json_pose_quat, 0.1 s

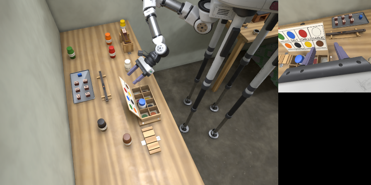R 571 393 947, 60 56 -57, 68 -74 -2, 62. Base. Camera 356 1015 1755, 15 -55 -82, -96 -26 0
{"arm": {"position": [0.571, 0.393, 0.947], "rotation": [0.177, -0.827, -0.317, -0.430], "gripper": 0.062}, "base": [0.000, 0.000, 0.000]}

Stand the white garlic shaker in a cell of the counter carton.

{"arm": {"position": [0.598, 0.345, 0.951], "rotation": [0.189, -0.817, -0.346, -0.420]}}
